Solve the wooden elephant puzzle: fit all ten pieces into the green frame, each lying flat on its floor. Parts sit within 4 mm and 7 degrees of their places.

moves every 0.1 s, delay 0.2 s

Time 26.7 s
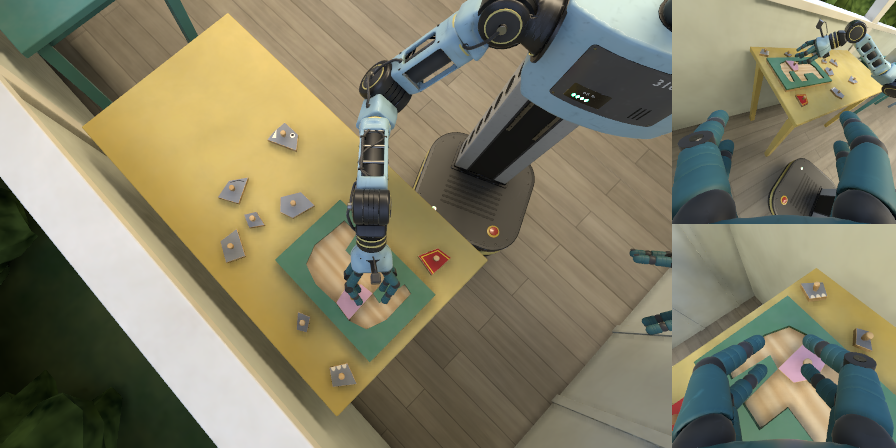C577 R520717264506573432400500491039t519473631i519527631m481527631r481473631e525698375 L637682261415552495477470592112t519566631i519434631m481434631r481566631e729692313

R566499532500486499500
R566503532499486499500
R562509531499487499500
R554516527500489499500
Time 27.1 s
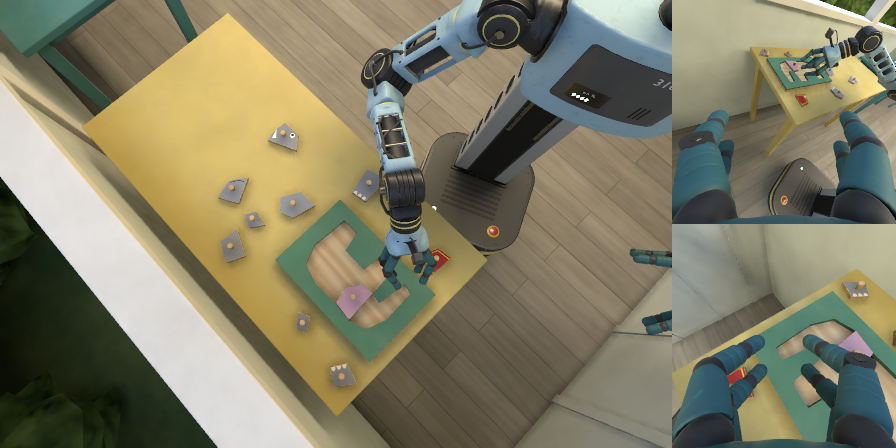C577 R541716273515573433403500478039t519473631i519527631m481527631r481473631e526699383 L637682261415552495477470592112t519566631i519434631m481434631r481566631e729692313

R542520521500492499500
R528522514500494499500
R515519508
R507512504
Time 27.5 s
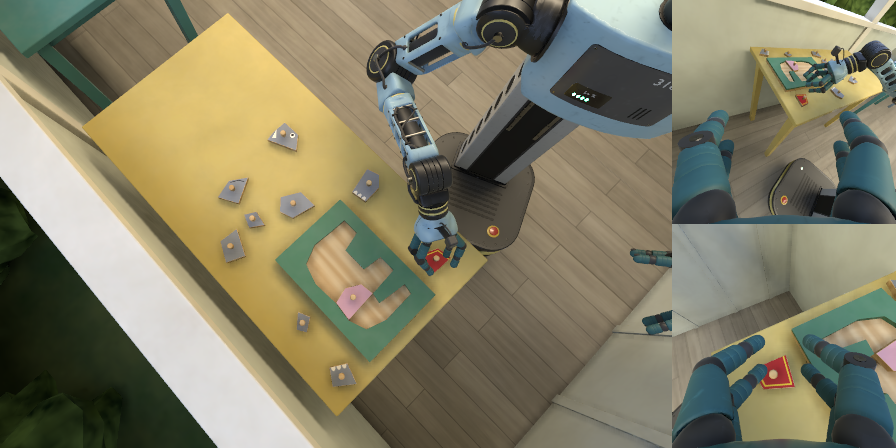C577 R556722280522573435405500468039t519473631i519527631m481527631r481473631e530701389 L638682261415552495477470592112t519566631i519434631m481434631r481566631e729692312

hold
hold
hold
hold
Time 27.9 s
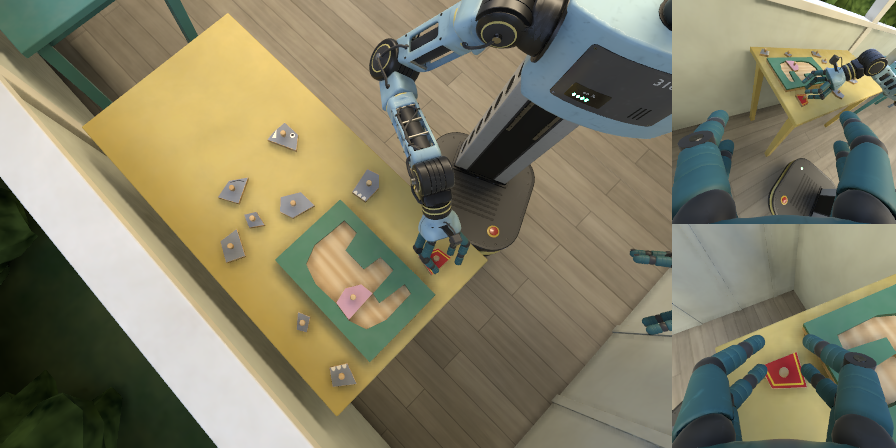C577 R558725281523573435406501467039t519473631i519527631m481527631r481473631e531701390 L637682261415552495477470592112t519566631i519434631m481434631r481566631e729692312

R500507501t500505500i500495500m500495500r500505500
R500514501
R500521501i500495500m500494500r500505500
R500522501500500501500t500502500i500498500m500498500r500502500
R501518501t500505499i500492498m500492498r500508498
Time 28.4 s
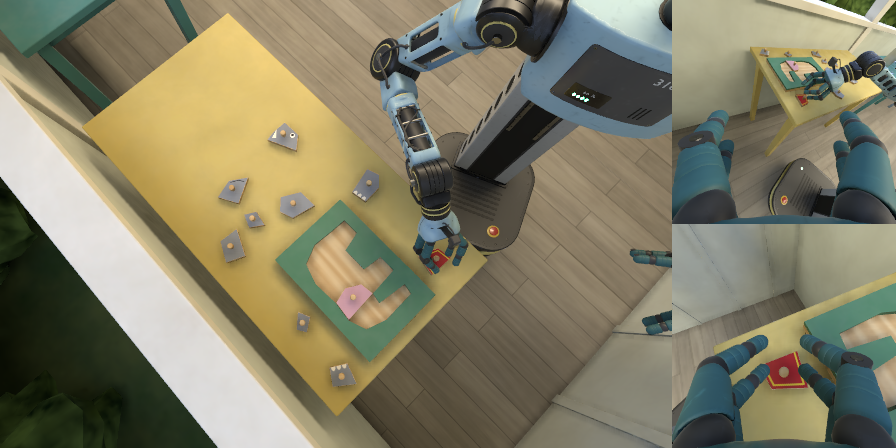C577 R558729281524572435406501467029t519477631i519523631m481522631r481477631e532702391 L637682261415552495477470592112t519566631i519434631m481434631r481566631e729692312

R501513501t500504500i500495500m500495500r500505500
R500508501t500509500i500491500m500492500r500509500
Rt500505499i500492498m500492498r500508498
Rt500503500i500497500m500497500r500503500
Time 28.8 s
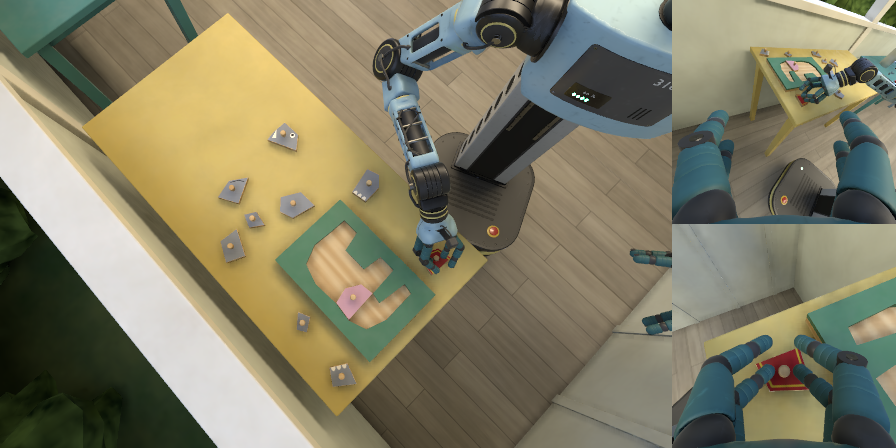C577 R558734281523573435406500467015t519484631i519516631m481515631r481484631e533703392 L638682261415552495477470592112t519566631i519434631m481434631r481566631e729692312

Rt500504501i500497501m500496501r500504501
R500500501t500503501m500502501r500498501
Rt500504500i500497500
Rt500505497i500491496m500489495r500510495
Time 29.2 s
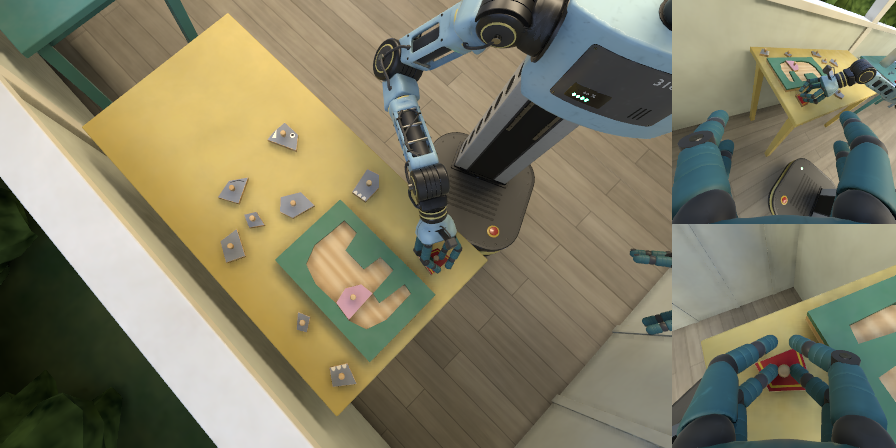C577 R558734281523573435406500467008t519488631i519512631m481514632r481486631e533703392 L638682261415552495477470592112t519566631i519434631m481434631r481566631e729692312

R500498500t500512494i500481490m500477490r500522490
R500491500500501500500t500512494i500481490m500476489r500524489
R498481500500502500500t500509496i500486493m500478490r500522490
R492469499500506500500t500508497i500488494m500479491r500521491
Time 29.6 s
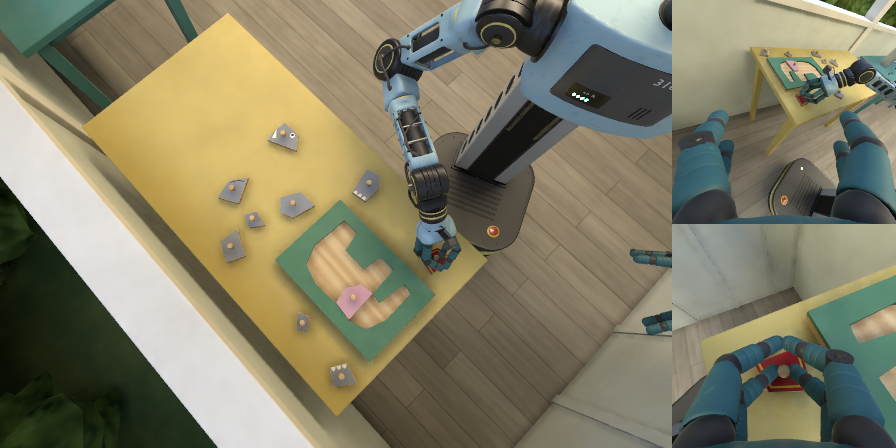C577 R558733281523573435406500467000t519493628i519504628m481512631r481488630e533703392 L637682261415552495477470592112t519566631i519434631m481434631r481566631e729692312

R484461497500510500500t500507497m500480491r500520491
R476461495500516500500t500506497i500489495m500481491r500519492
R471465493500519500500t500505498i500491496m500483492r500518493
R477477494500516500500i500492496m500484493r500516493
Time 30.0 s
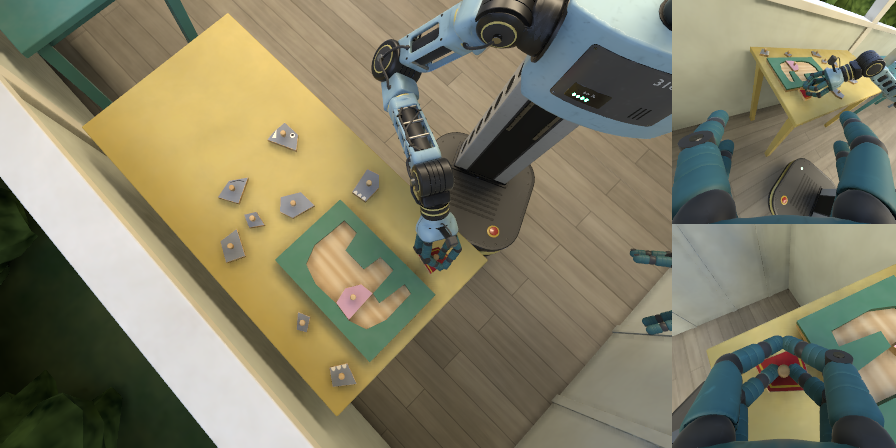C577 R554723280517573434403500475000t519493629i519505628m481512631r481488631e532702390 L638682261415552495477470592112t519566631i519434631m481434631r481566631e729692313

R486487497t500504498i500493496m500485493r500515493
Rt500503499i500494497m500486494r500514494
Ri500495498m500487495
Rt500503499r500513495
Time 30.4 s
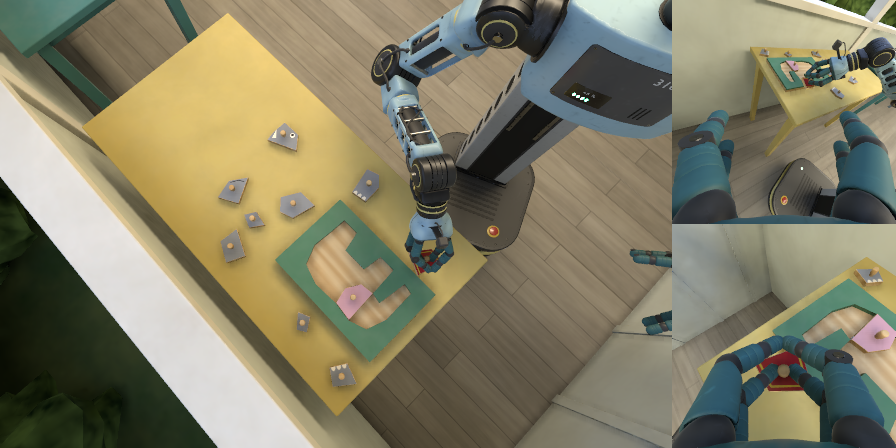C577 R547718278508573432401500489000t519493629i519505628m481512631r481487631e532703387 L637682261415552495477470592112t519566631i519434631m481434631r481566631e729692313

Rt500503499m500487495
R496498500500503500500t500502499i500496498m500488495r500512495
R489495498500507500500r500511495
R479492495500513500500i500497498m500489495
R471491493500519500500i500497499r500511496e501502490
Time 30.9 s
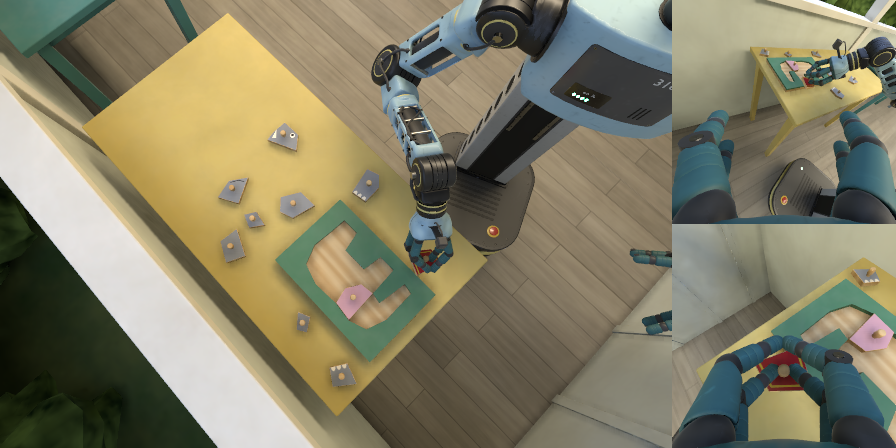C577 R547717278506573432400500491000t519492629i519505629m481512631r481487631e532703387 L637682261415552495477470592112t519566631i519434631m481434631r481566631e729692313

R465492492499523500500i500496498
R462494491499525500500t500503499i500495498m500487495r500513495
R461495491499526500500
R461496491500526500500
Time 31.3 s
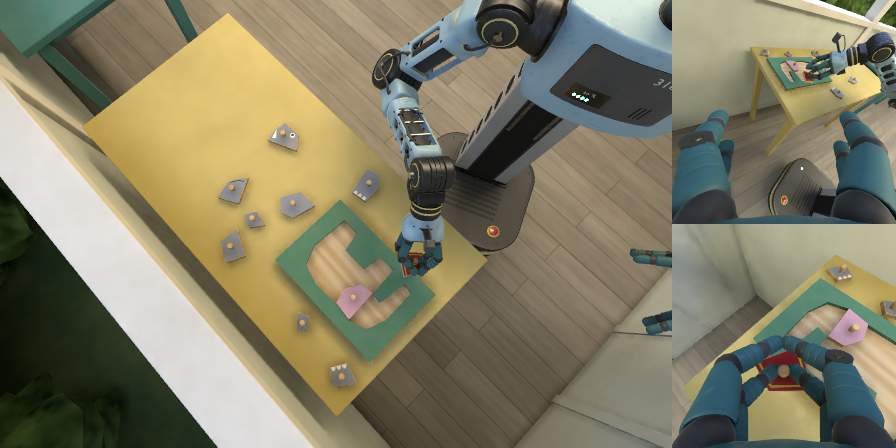C577 R537715276493573432401500510000t519492629i519505629m481512631r481487631e533704383 L637682261415552495477470592112t519566631i519434631m481434631r481566631e729692313

R461496491500526501500
R461497491500526501500m500488495r500512495
R461498491500526501500t500502499i500496498
R461499491500526500500m500489495
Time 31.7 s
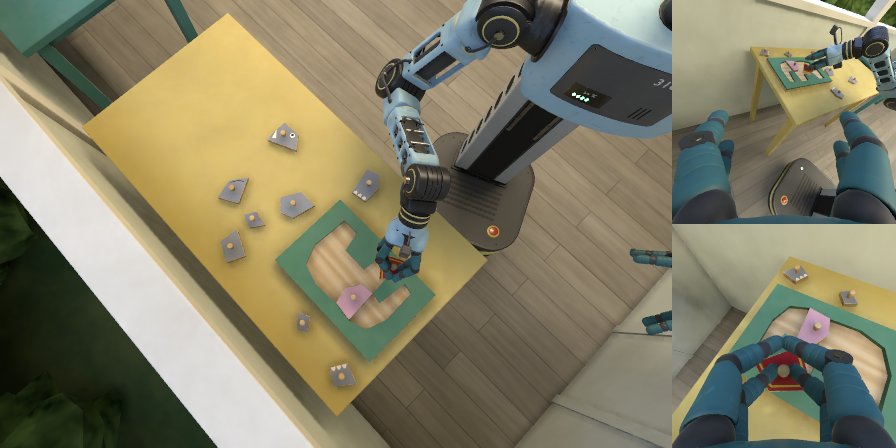C577 R523714272473573437409501540000t519493629i519505629m481512631r481487631e535705377 L637682261415552495476470592112t519566631i519434631m481434631r481566631e729692313

R461500492500526500500i500497498e503499473
R461502492500526501500e502497473
R462504492500526501500i500496498m500488495
R462507491500526501500t500503499i500495498m500487495r500513495
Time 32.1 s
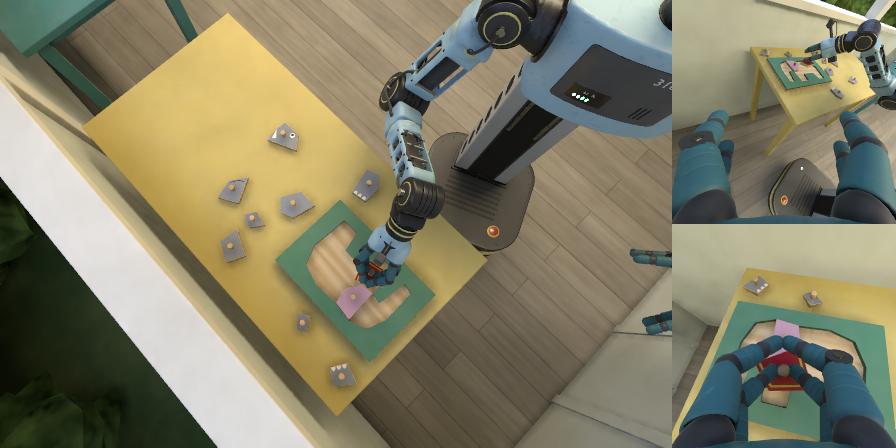C577 R512714270459573446421501561000t519492629i519505628m481512631r481487631e536705368 L638682261415552495476470592112t519566631i519434631m481434631r481566631e729692313

R463512492500525501500i500494497m500486494r500514494
R466518493500523501500t500504498
R472523494500519501500
R480525496500514501500t500503499i500495498m500487495
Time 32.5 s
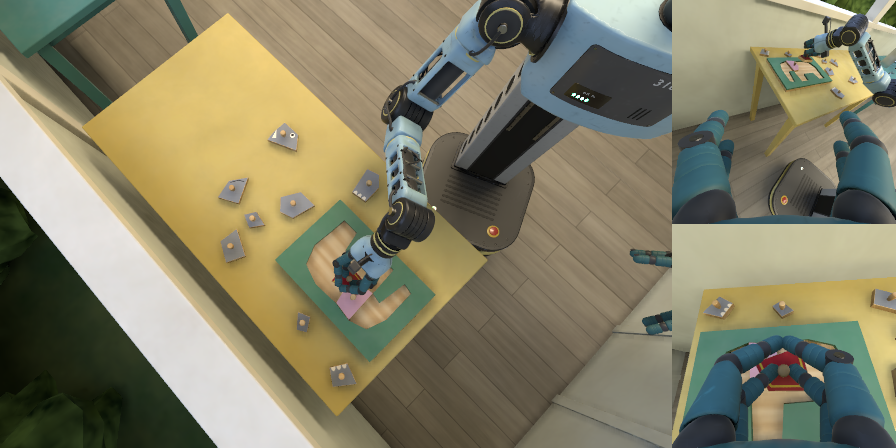C577 R499717267445573460441500581000t519493629i519505628m481512631r481487631e538704360 L637682261415552495476470592112t519566631i519434631m481434631r481566631e729692313

R488523498t500503499i500494498m500487494
R495517500499504500500m500486494
R499510501
R500505501m500487494
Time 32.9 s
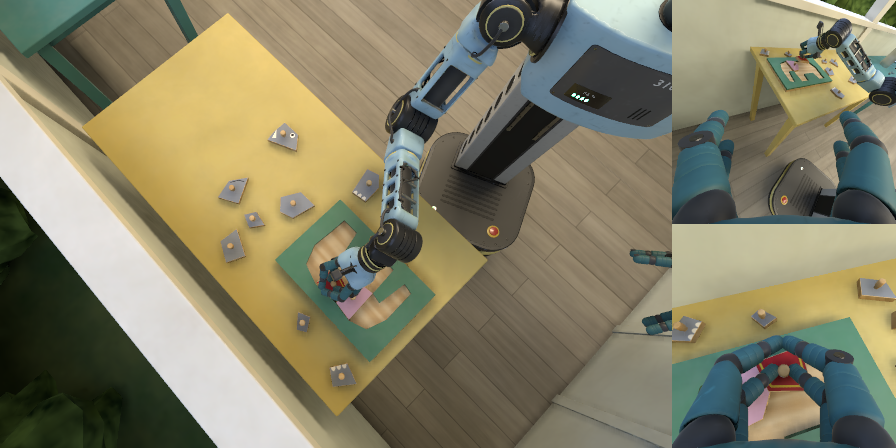C577 R492725266439573469454500589000t519493629i519505629m481512631r481487631e540704356 L637682261415552495477470592112t519566631i519434631m481434631r481566631e729692313

Ri500495498m500487495r500513495
Rt500503499i500496498m500488495
Rr500512495
Rt500502499
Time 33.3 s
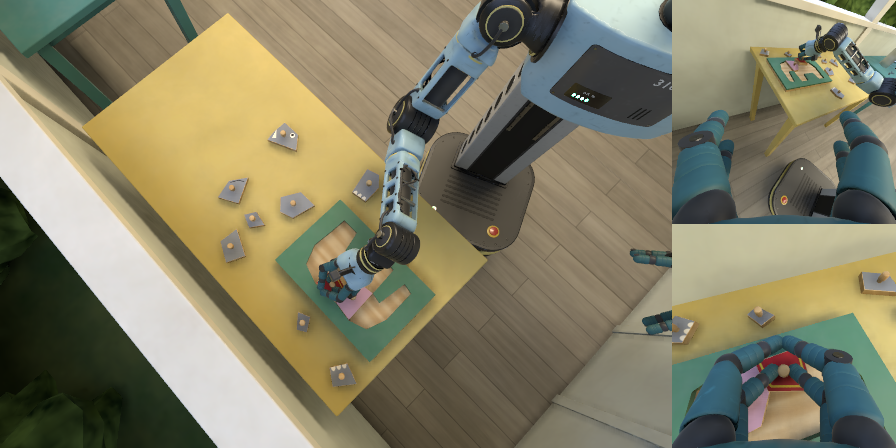C577 R492726266439573469455501589000t519493629i519505629m481512631r481487631e540704356 L638682261415552495477470592112t519566631i519434631m481434631r481566631e729692313

Ri500497498m500489495
R499501502501499501500r500511495
R499502503
R499504503t500503499i500495498m500488495r500512495
R500504502500499500500t500504498i500494497m500486494r500514494
Ri500493497r500515494
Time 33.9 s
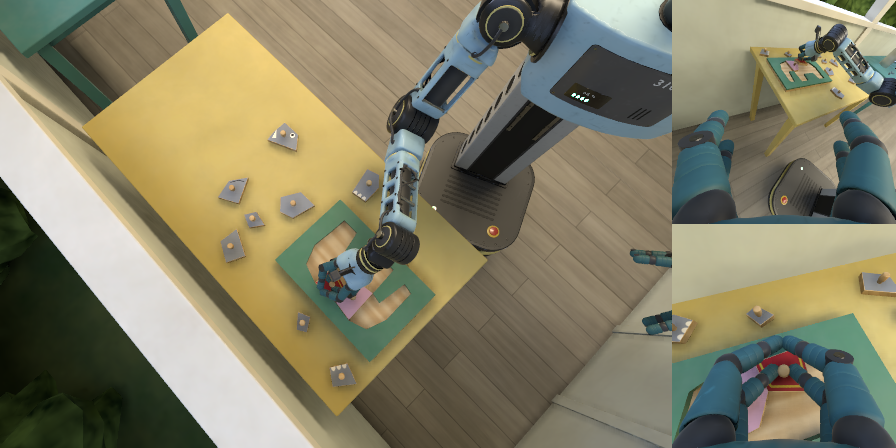C577 R492727266439573469454499589000t519492629i519505628m481512631r481487631e540704357 L637682261415552495477470592112t519566631i519434631m481434631r481566631e729692313

R501502500
R501502500m500485494
R501503500
R500504500
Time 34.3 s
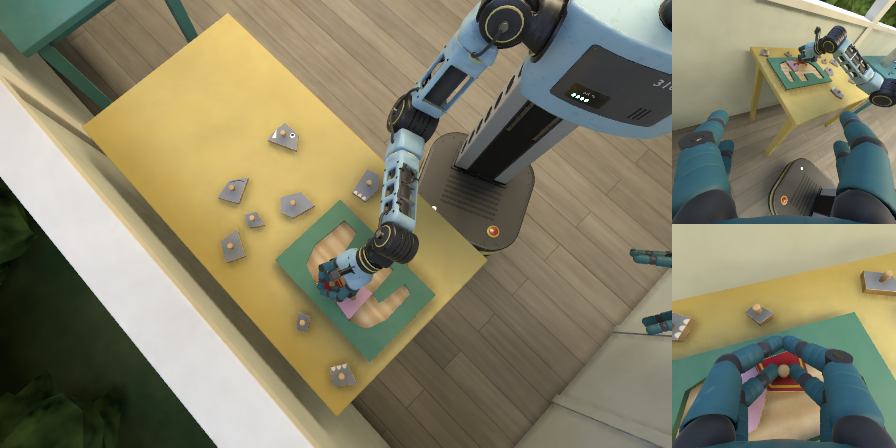C577 R492728266439573468453500588000t519493629i519505628m481512631r481487631e540704357 L637682261415552495477470592112t519566631i519434631m481434631r481566631e729692313

R499505501
R499505501
R500504501m500486494e498499501
Ri500494497
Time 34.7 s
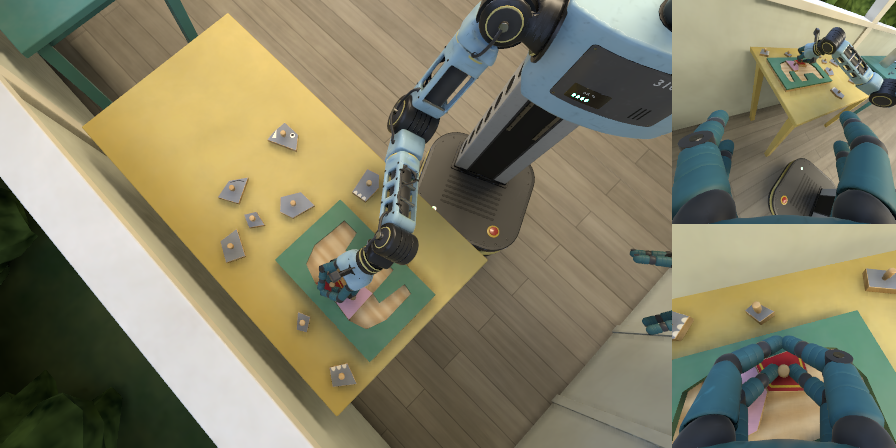C577 R492730266439573468453500588000t519493629i519505628m481512631r481487631e540705357 L637682261415552495477470592112t519566631i519434631m481434631r481566631e729692313

R500501501
Rr500514494
hold
hold
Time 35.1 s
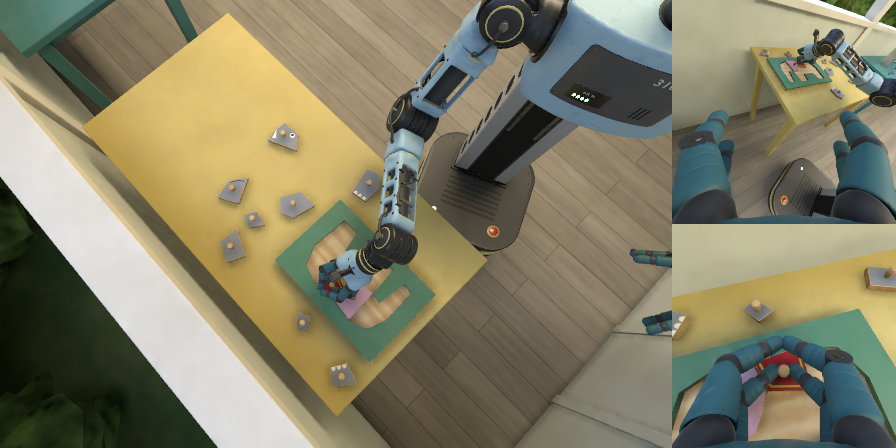C577 R492730266439573468453500588000t519493629i519505628m481512631r481487631e540704358 L638682261415552495477470592112t519566631i519434631m481434631r481566631e729692313

hold
hold
R500500500
hold
hold
R500501501
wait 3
Rt500500499i500499499m500491496r500510496
Rt500494502i500507502m500500499r500501499
Rt500490502i500513503m500506500r500495500
Rt500491502m500506500r500494500
Rt500494501m500506500r500494500
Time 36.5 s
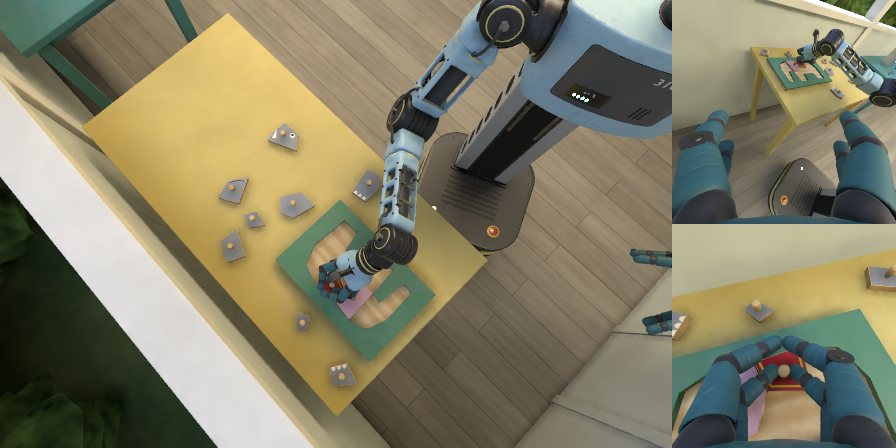C577 R492731266439573468453500588011t519486631i519512630m481515631r481485631e540704358 L638682261415552495477470592112t519566631i519434631m481434631r481566631e729692313

Rm500505500
Ri500502500m500504500r500496500
R500499501
R500494501r500497501
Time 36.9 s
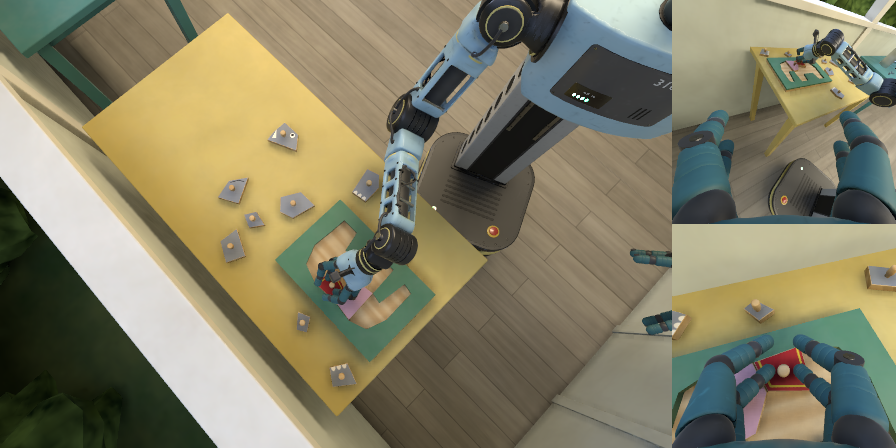C577 R492731266439573468453500588020t519482631i519518631m481519631r481481631e540704358 L638682261415552495477470592112t519566631i519434631m481434631r481566631e729692313

R500488501t500494500i500507500m500507501r500492501
R500480500t500491500i500509500m500507500r500492500
R499475501r500494500
R494475507500502500500r500498500
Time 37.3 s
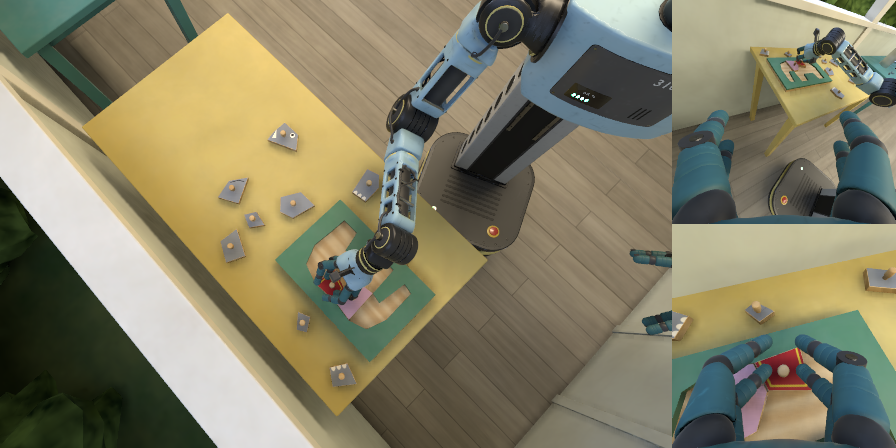C577 R492727266439573468453500588033t519475631i519524631m481526631r481474631e540704357 L637682261415552495477470592112t519566631i519434631m481434631r481566631e729692313

R486477514500505501500m500501500
R475482524500509501500e489496507
R465485534499512501500e487496512
R457489541499515501500e486497516
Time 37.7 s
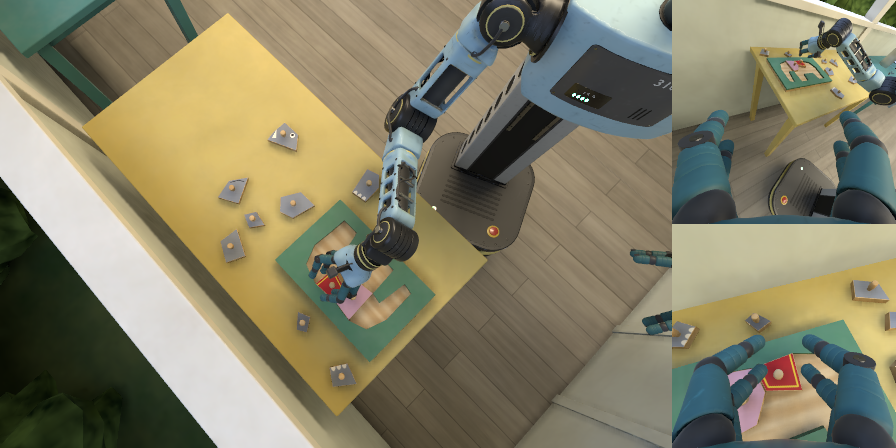C577 R489720269438572471457499590038t519473631i519527631m481527631r481473631e538703357 L638682261415552495477470592112t519566631i519434631m481434631r481566631e729692313

R453491546499516501500e486497517
R451493548500517502500e487496517
R451495549500518502500e487495516
R451496549500518502500e488495515
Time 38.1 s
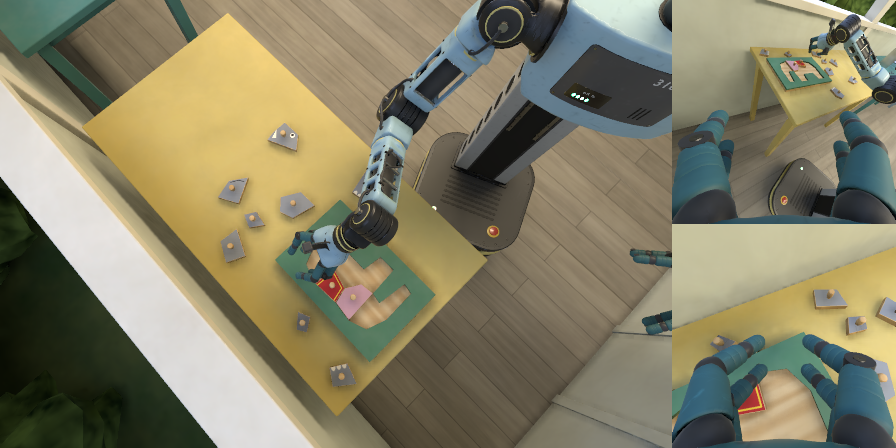C577 R473717285432571482474500597038t519473631i519527631m481527631r481473631e533702363 L637682261415552495477470592112t519566631i519434631m481434631r481566631e729692313

R451497549500518502500e488494513
R450498550500518502500e488493512
R450499550500518502500e487492510
R450500550500518501500e487491508
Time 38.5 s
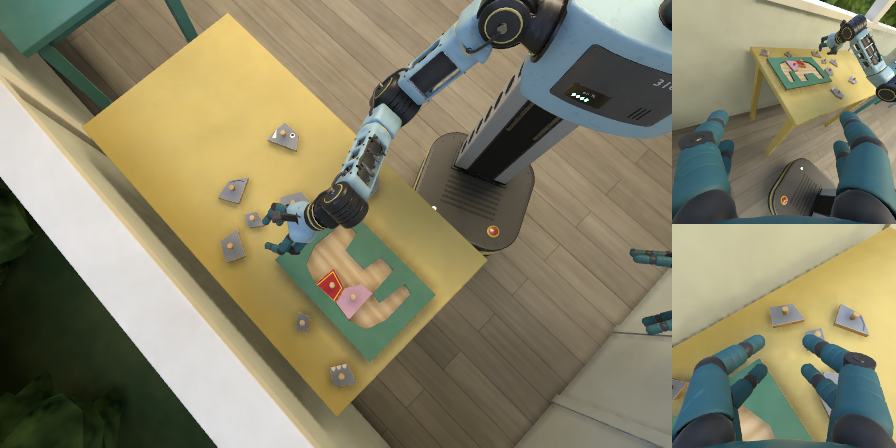C577 R459717299429570494491500600038t519473631i519527631m481527631r481473631e530700368 L637682261415552495477470592112t519566631i519434631m481434631r481566631e729692313

R451502549500518501500e487490506
R451505549500518502500
R452508548501517502500
R457513543501515502500
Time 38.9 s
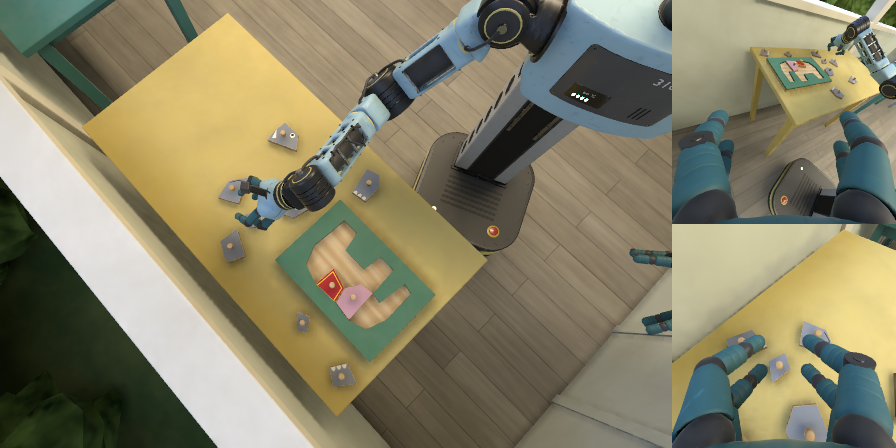C577 R443717315429570508511500599038t519473631i519527631m481527631r481473631e526697371 L637682261415552495477470592112t519566631i519434631m481434631r481566631e729692313

R464516536501513501500
R476519525500509501500
R485518516500506501500
hold
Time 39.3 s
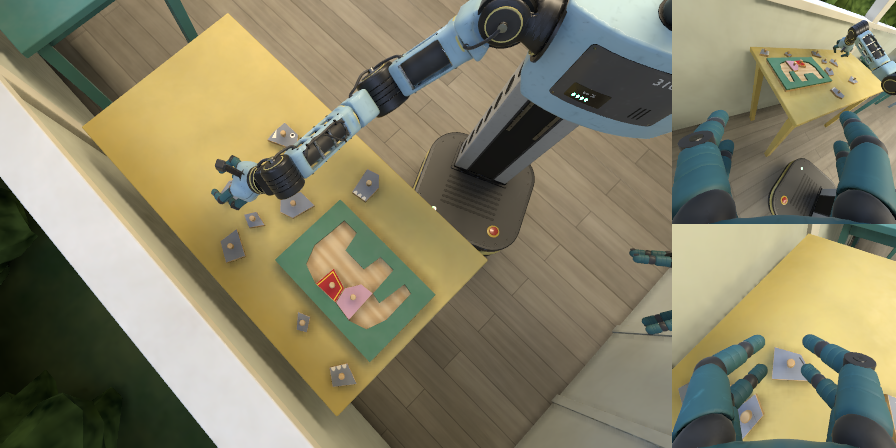C577 R430722327430569519526500597038t519473631i519527631m481527631r481473631e523695370 L637682261415552495477470592112t519566631i519434631m481434631r481566631e729692313

R498507504
hold
hold
hold
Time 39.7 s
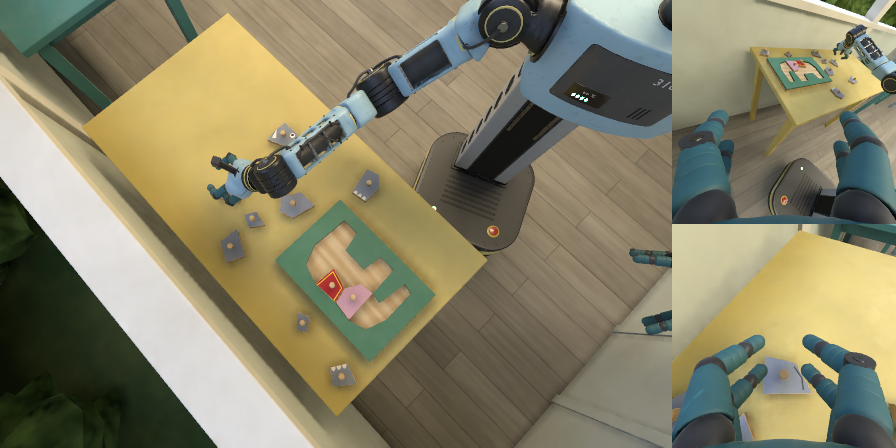C577 R428725329430568521528500596038t519473631i519527631m481527631r481473631e523695370 L637682261415552495477470592112t519566631i519434631m481434631r481566631e729692313

R501499500
hold
hold
R501498500
hold
R501498500
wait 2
R501506500t500505500i500495500m500495500r500505500
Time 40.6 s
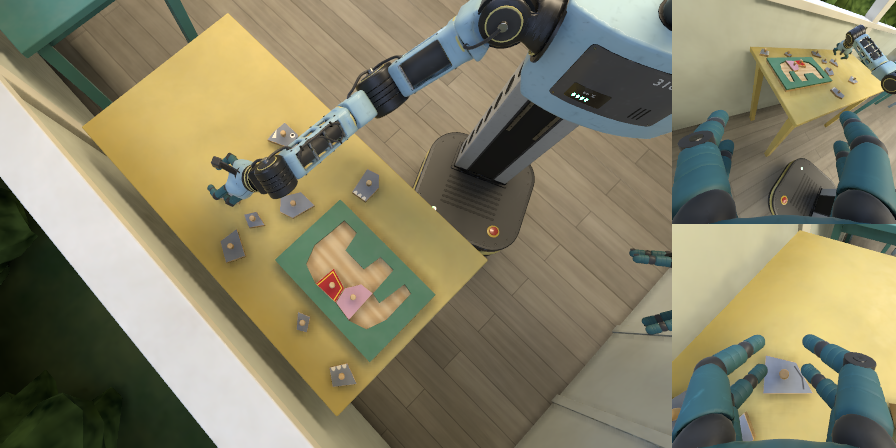C577 R429725329430568521528500596038t519473631i519527631m481527631r481473631e523695370 L637682261415552495477470592112t519566631i519434631m481434631r481566631e729692313

R501514500
R502520501t500505500i500495500m500495500r500505500
R502521501t500504500i500496500m500495500r500504500
R501517501t500505499i500493498m500493498r500508498
R501512501t500505500i500495500m500496500r500505500
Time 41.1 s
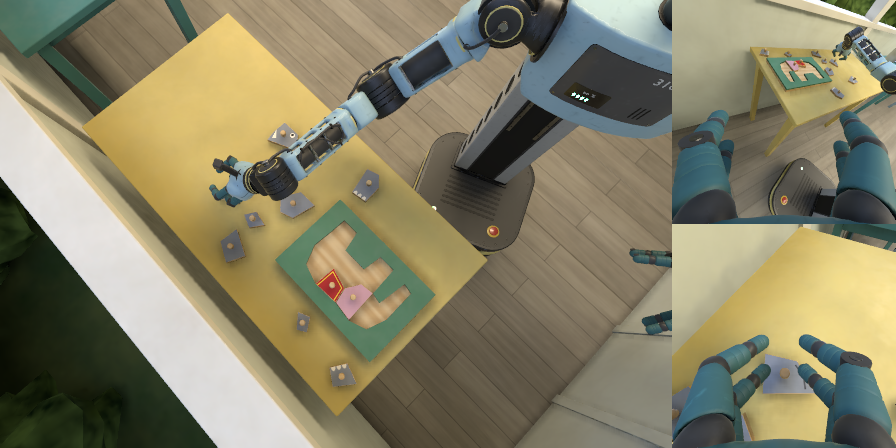C577 R429730329430568521528500596027t519479631i519522631m481522631r481478631e524695369 L637682261415552495477470592112t519566631i519434631m481434631r481566631e729692313

R501507501i500494500m500495500r500505500
R501504501t500506498i500491497m500491497r500509497
Rt500504500i500497500m500497500r500504500
Rt500504501i500497501m500497501r500503501
